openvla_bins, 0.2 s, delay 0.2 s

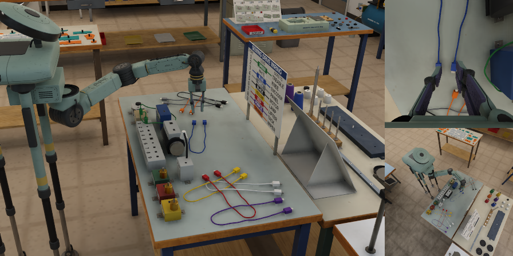R 25 -98 2160, 3 91 42, -100 4 -3, 31. Base. Camera 1060, 1 -87 -49

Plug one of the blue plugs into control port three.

134 136 130 135 129 130 66 128 128 128
